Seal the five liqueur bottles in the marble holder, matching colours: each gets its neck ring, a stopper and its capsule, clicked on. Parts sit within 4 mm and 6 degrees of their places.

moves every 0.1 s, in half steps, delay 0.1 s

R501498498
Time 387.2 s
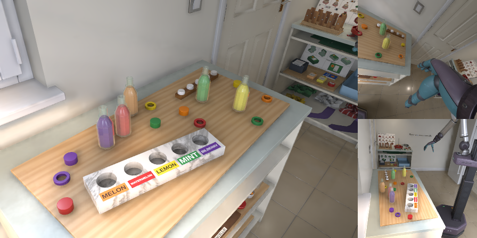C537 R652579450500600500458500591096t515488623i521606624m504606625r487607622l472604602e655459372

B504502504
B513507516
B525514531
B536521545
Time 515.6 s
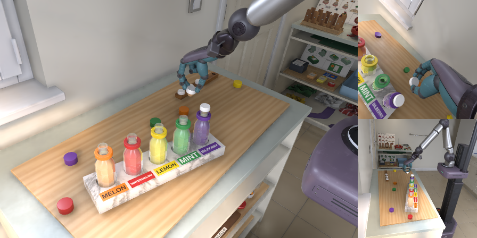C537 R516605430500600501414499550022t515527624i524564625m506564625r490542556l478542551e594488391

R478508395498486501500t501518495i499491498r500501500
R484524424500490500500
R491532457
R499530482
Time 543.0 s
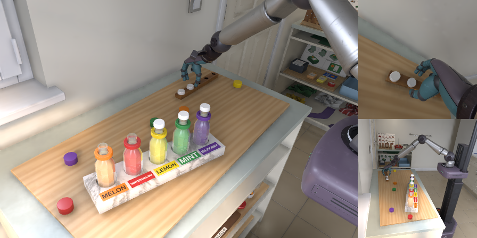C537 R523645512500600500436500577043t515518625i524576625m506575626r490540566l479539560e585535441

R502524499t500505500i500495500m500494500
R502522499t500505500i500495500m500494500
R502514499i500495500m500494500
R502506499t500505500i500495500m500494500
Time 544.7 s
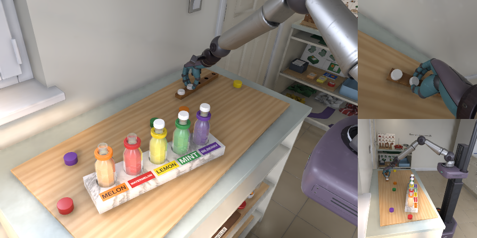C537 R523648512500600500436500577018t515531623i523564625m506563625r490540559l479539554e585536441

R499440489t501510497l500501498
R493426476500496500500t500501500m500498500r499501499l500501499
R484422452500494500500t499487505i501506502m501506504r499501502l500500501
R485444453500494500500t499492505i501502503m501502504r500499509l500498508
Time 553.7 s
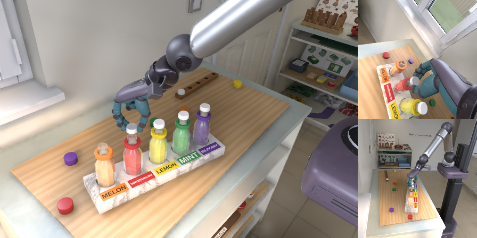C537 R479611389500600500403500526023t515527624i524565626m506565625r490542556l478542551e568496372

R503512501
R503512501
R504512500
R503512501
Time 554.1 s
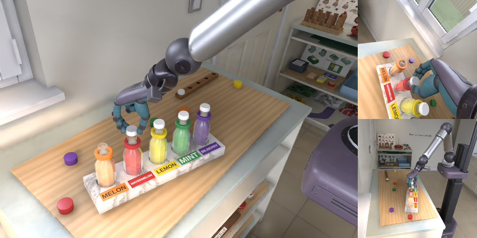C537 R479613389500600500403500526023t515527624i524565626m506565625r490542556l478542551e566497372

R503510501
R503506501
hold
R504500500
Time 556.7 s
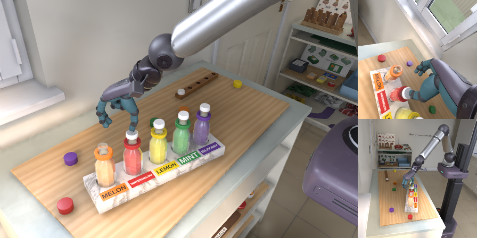C537 R471612393501600499403501526051t514513624i524579625m506579625r490540566l479539560e561501376

Rt502504501
Rt502504501
R507516501t502505501
R507494501
R510476513502502503500t503505501
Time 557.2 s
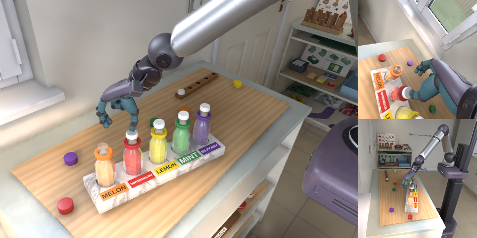C537 R471612393502600499403502526049t514515624i524579625m506579625r490540566l479539560e562501376

R516460532503504505500
R527458560502508503500t500499500
R541478589501512502500t499497500
R547502611498516501500
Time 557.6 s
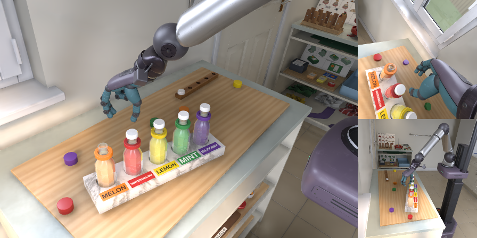C537 R474607401500600500405500530047t516517625i524579625m506579625r490540566l479539560e567498379

R551520623498518501500t499498500
R551528627501518502500
R552532624501518502500
R552536624500518500500
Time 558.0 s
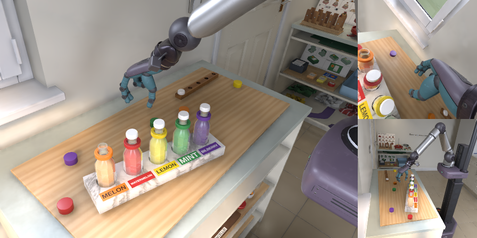C537 R483611422500600500408500540049t515515625i524579625m506579625r490540566l479539560e570499390

R552536624500518500500
R553536626500518500500
R553536626500516500500
R553536626500518500500
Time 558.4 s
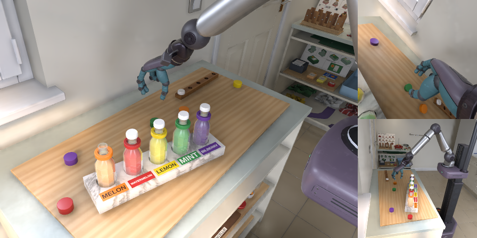C537 R491618444500600500413500549049t515515625i524579625m506579625r490540566l479539560e572503403

R552536624500518500500
R550536625501518502500
R552536624501518502500
R552538624501516502500
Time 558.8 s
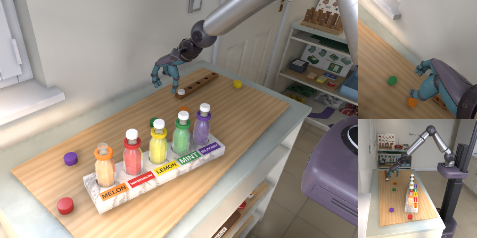C537 R500624466500600499419500558049t515515625i524579625m506579625r490540566l479539560e575510416

R552540624500518500500
R551542623502516499500
R550548621502518499500
R546554610503516501500
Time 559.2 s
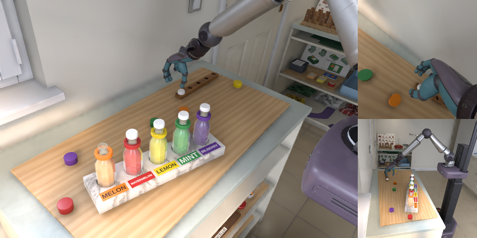C537 R509632487500600500425501566049t515515625i524579625m506579625r490540566l479539560e579519428

R540562590501514502500
R529560564
R518552536500504500500
R506536515
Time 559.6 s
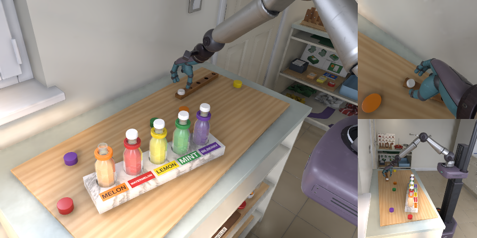C537 R514642500500600499429500570049t515515625i524579625m506579625r490540566l479539560e581530436

hold
R500506500
hold
hold
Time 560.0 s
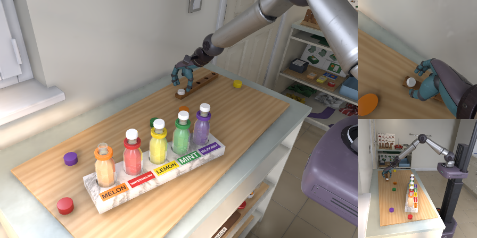C537 R514645501500600500429500571049t515515625i524579625m506579625r490540566l479539560e580532437

hold
hold
R500498496
hold
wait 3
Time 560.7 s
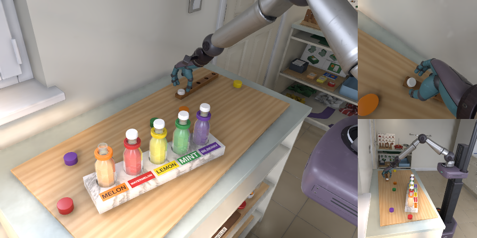C537 R514645500500600500429500571049t515515625i524579625m506579625r490540566l479539560e580532437

R502506499t500505500i500495500m500495500
R502514499
R502524499t500505500i500495500m500495500
R502526499t500505500i500495500m500495500
R502524499t500504500i500495500m500495500
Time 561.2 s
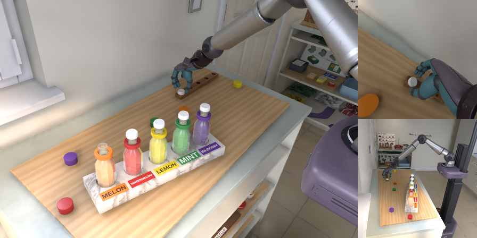C537 R514648500500600500429500571037t515521625i524573625m506573625r490540566l479539560e580534438

R502516499t500505500i500496500m500495500
R502508499t500505500i500496500m500495500
Rt499505500i500496500m500495500
R502500499t499505500i500496500m500499500
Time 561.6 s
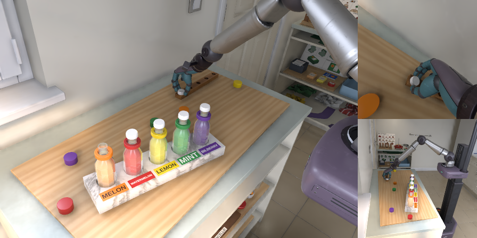C537 R514650500500600500429500570028t516526625i524568625m506568626r490540566l479539560e579536438

Rt500502499i499500500m500499499
Rt501509497i499497499m500495498r500500499l500500499
Rt502515495i499494498m500492497r500500497l500500497
Rt502519494i499491497m500489496l501500497
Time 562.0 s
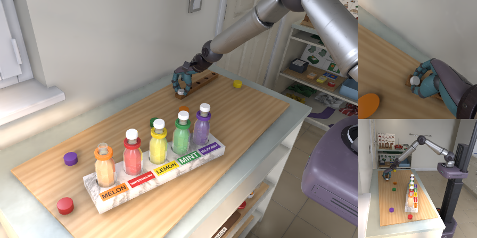C537 R514650501500600500429500570024t515528624i524568625m506568625r490540565l478539558e579536438

Rt502517495r500500497
Rr500500497l501501498
Rl500500498
R502496499r500500497l500500498
R502490499r500500497l500500498
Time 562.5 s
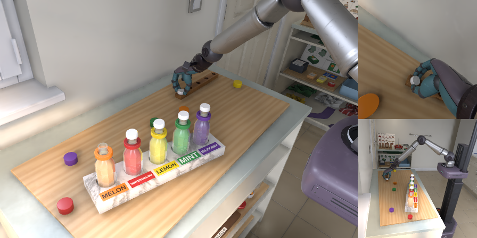C537 R514650501500600500429500570024t515529624i524567625m506567625r490540561l479540555e579536438

R502482499
R502470499r500501498l500501498
R501462497
R501454497
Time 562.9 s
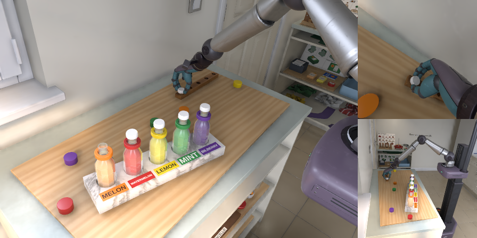C537 R514647501500600500429500571023t516529624i524567625m506567625r491541558l479541553e580533437

R499446489r499501499l500501499
R493432479500498500500
R483426454500494500500
R472430426500490500500r500501499l500500499
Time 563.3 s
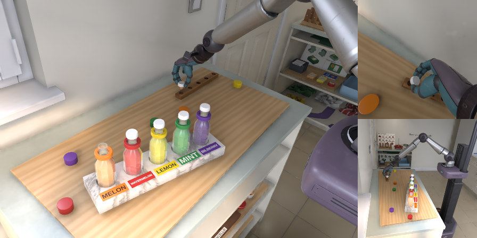C537 R513638499500600500429500570023t516529624i524567625m506567625r490542557l478542552e581525433

R463440402500486500500
R457450387500484500500
R455458383500484500500
R454462381500482500500
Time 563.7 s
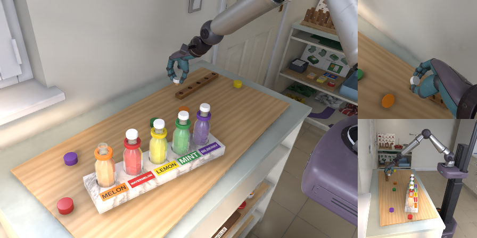C537 R506628482500600500423500564023t516529624i524567625m506567625r490542556l478542551e578515423

R453464380500482500500
R453466377500482500500
R453466377500484500500
R454466379500484500500
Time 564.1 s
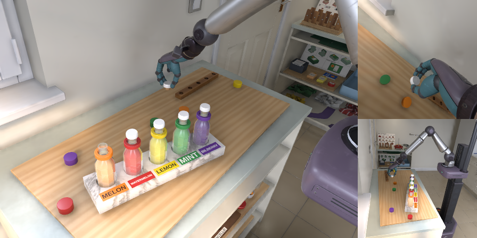C537 R498622462500600501417500556023t516529624i524567625m506567625r490542556l478542551e574507411

R453466380498482501500
R454468379498482501500
R454468379499482498500
R454468379500482500500
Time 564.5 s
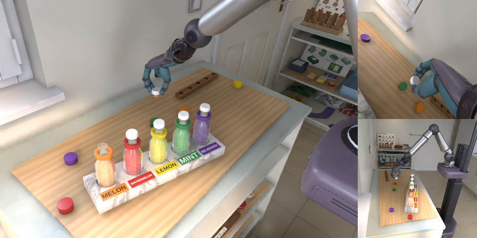C537 R489616441500600500412500547023t516529624i524567625m506567625r490542556l478542551e571502400

R454468379500482500500
R455468381500484500500
R454466381500484500500
R453468380500484500500
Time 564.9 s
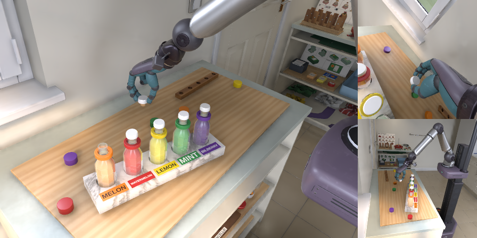C537 R481611420500600500407500538023t516529624i524567625m506567625r490542556l478542551e568499388

R453468380498482501500
R454470379498482501500
R455474381500482500500
R455480381500482500500
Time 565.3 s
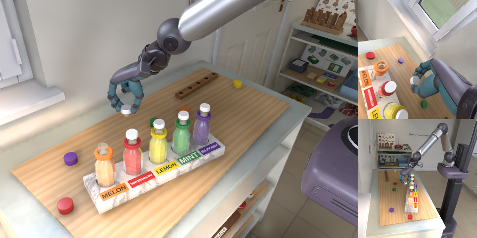C537 R472606399500600500404500528023t516529624i524567625m506567625r490542556l478542551e566498378

R458494390500484500500
R467510409500488500500
R478524437500492500500
R488532463
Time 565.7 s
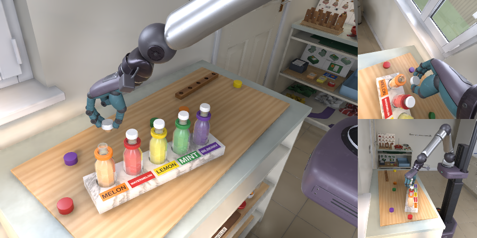C537 R465606381500600500402500519023t516529624i524567625m506567625r490542556l478542551e562501370

R497528486
R502516496499498503500
hold
hold
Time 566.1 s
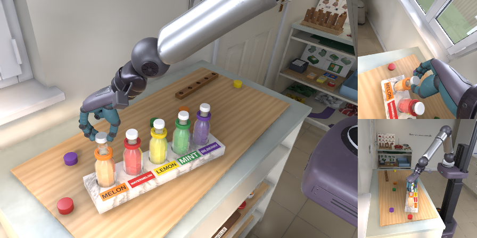C537 R463610378500600500402500518023t516529624i524567625m506567625r490542556l478542551e559502370

R503498501500500500500
hold
hold
hold
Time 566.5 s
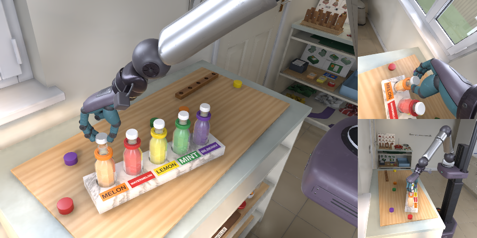C537 R463610378500600500402500518023t516529624i524567625m506567625r490542556l478542551e559502370

R503502501
R503504501
R504508502
R503510501
R503512501
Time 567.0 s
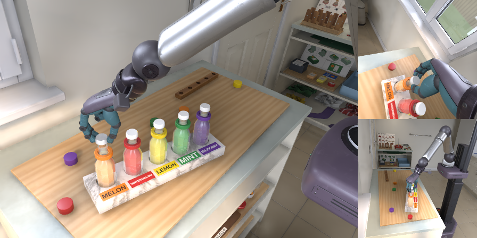C537 R463612378500600500402500518023t516529624i524567625m506567625r490542556l478542551e559503370

R503514501
R503514501
R504512500
R504508500
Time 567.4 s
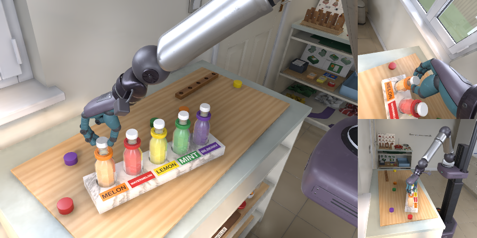C537 R463614378500600500402500518023t516529624i524567625m506567625r490542556l478542551e557504370

hold
hold
hold
hold
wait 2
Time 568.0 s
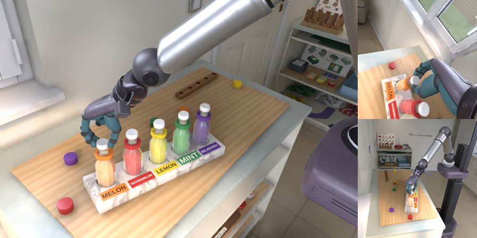C537 R463615378500600500402500518023t516529624i524567625m506567625r490542556l478542551e557504370

hold
R505498502
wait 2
R503498501
hold
Rt502514497i499493499m499491497r500501500
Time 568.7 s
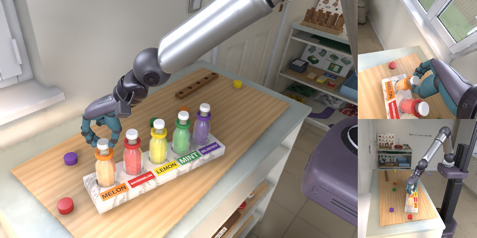C537 R464615379500600500402500518023t516529624i524567625m506566625r490542556l478542551e557504370

Rt501506499i500497500m500496499
R503496501t500499500i500501500m500501500r500499500
R504492500t499497500i500503500m501503500r500499500
R504490500t499496500i500505500m500505500
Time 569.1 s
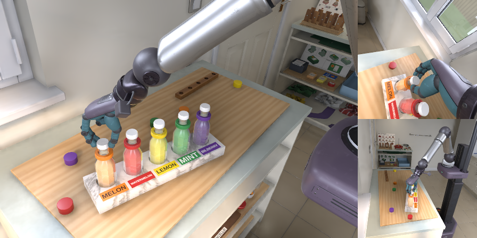C537 R463615379500600500402500518027t516526624i524569625m506568625r490542556l478542551e557504370

R503478501t499485500i500515500m500515500r500499503l500499503
R502466499r500499504
R490466503i499508500m500509500r500497505l501498506
R479476507r500499506
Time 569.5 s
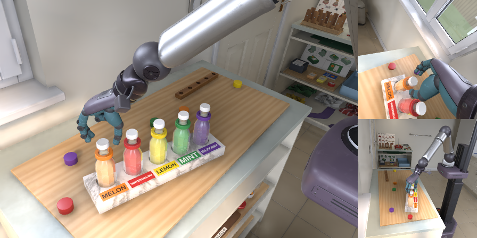C537 R463610379500600500402500518055t515513624i524583625m506582625r490540560l478540554e559502370

R465488511l500500503
R454496512r500501503l500500502
R459502509r500500502l500500502e472528516
R470508508e476524514
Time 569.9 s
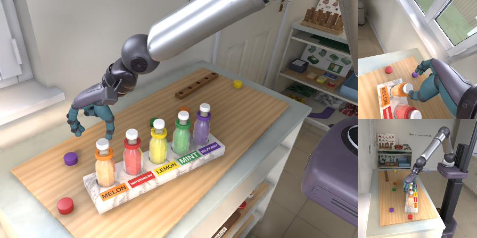C537 R456610380500600500402500518056t515511624i523582625m506582625r490540565l478539558e555506372

R485518506r500500501
R495526503
R503530501
R504530500
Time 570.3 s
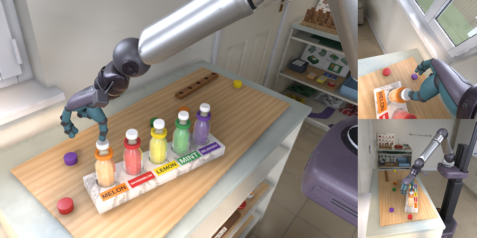C537 R453612381500600500402500518058t515510624i523582625m506582625r490540566l478539559e553508373

R504532500
hold
R507530501t501504501
hold
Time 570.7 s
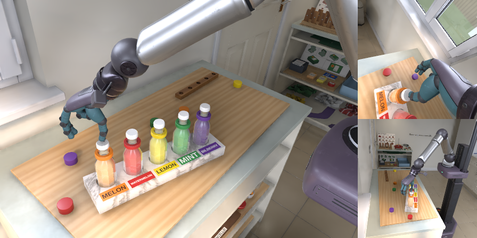C537 R453612381501600499402501518059t514509624i523582625m506582625r490540566l478539559e552509374

hold
R507506501t502504501
R506488503t502505501
R494480513
R479482523
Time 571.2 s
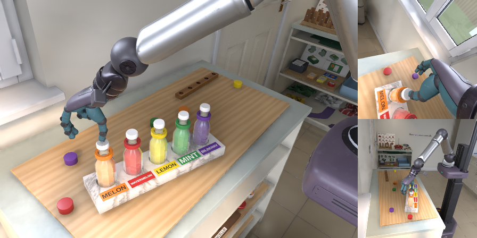C537 R454612381502600499402502518056t515511625i523582625m506582625r490540566l478539559e553509374

R463510540t500499500
R450546549t499497500
R440576557
R438594561
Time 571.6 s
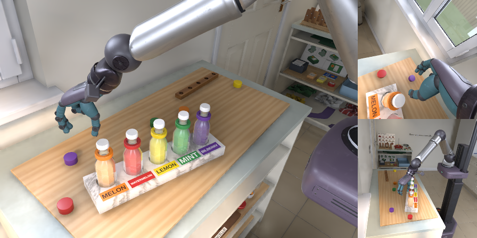C537 R446615388500600500402500518055t516512625i523582625m506582625r490540566l478539559e547517380

R439602560
R442606556
R451604548
R465596536
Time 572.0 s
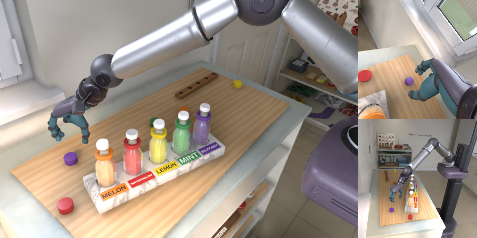C537 R435633398501600500402501517056t515511625i523582625m506582625r490540566l478539559e537537387

R481576523
R491554512
R498528504
hold
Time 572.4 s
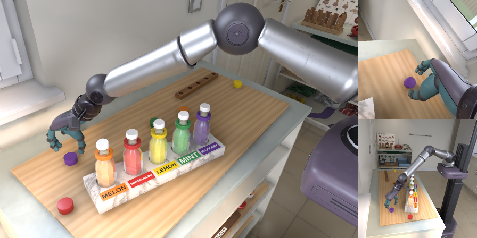C537 R431646402500600500402500518056t515511625i523582625m506582625r490540566l478539559e534547389

hold
hold
R503508498t500504499i500495500m500495500
R502516499
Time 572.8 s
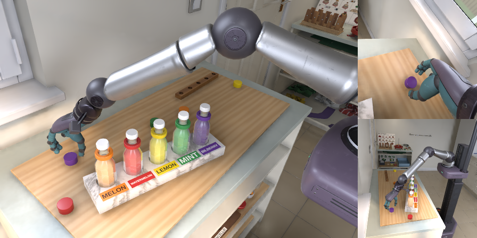C537 R431647402500600500402500518054t515512625i523581625m506581625r490540566l478539559e534548389

R502526499t500505500i500495500m500495500
R503528501t500504500i500495500m500495500
R504526500t500504500i500495500m500495500
R503516501t500504500i500495500m500495500
